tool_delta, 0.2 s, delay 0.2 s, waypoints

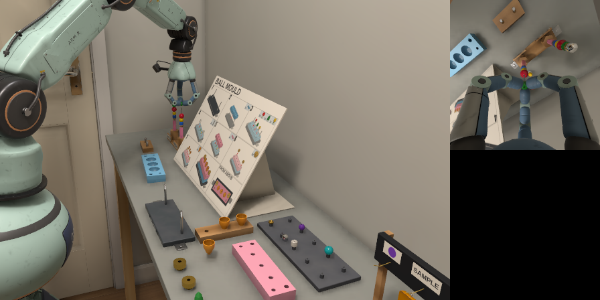R -142 359 1365, -4 100 4, 74 1 68, 8, tips 0 -12 132, 10 5 132, -10 6 131. Base. Camera 514, 0 35 93, 100 -1 0

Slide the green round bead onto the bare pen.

R500500504500500500492t500505496i494495496m507496495 B500500500
